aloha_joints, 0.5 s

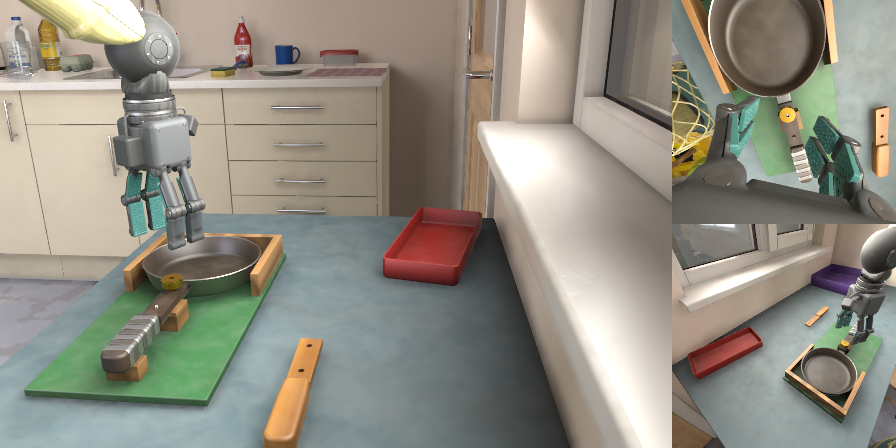R joints 161 22 19 121 -34 -52 172, 596 -195 136, 0 0 -100, 68 -74 0, 72. Torso joints 403. Camera 717 -999 409, 13 93 -33, 99 -14 -3
[2.815, 0.380, 0.327, 2.118, -0.590, -0.900, 3.008, 0.64, 0.403]

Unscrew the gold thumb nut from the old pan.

[2.805, 0.369, 0.308, 2.127, -0.588, -0.869, 2.890, 0.41, 0.403]
